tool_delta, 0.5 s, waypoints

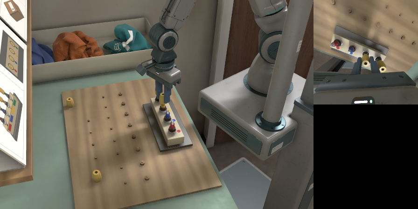R 22 754 968, 1 100 0, -69 1 72, 24. Base. Camera 867, 0 63 78, 100 0 0

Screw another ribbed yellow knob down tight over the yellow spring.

R500500502500500631494 B500500500
